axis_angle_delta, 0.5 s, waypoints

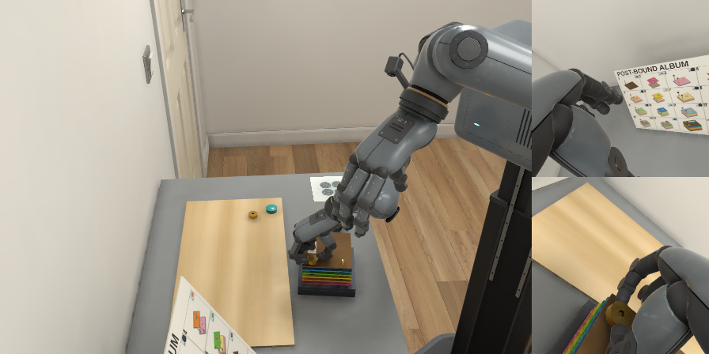R 448 -235 937, -1 2 -100, 80 -60 -2, 9, tips 16 28 108, 25 62 109, 6 45 64, -13 42 57. L 603 60 1367, 0 0 -100, -100 0 0, 96, tips 17 13 122, 29 -106 123, 6 -107 125, -18 -107 121. Base. Camera 1103 477 1858, -49 -66 -58, -79 61 -3

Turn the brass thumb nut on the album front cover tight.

right position: -0.1 0.2 0.3; rotation: -0.03 0.00 -1.00 25.6; gripper: 0.0; thumb: 0.2 0.8 -0.3; index: -0.1 -1.0 -0.4; middle: 0.0 0.0 0.0; ring: 0.0 0.0 0.0
left position: 0.0 0.0 0.0
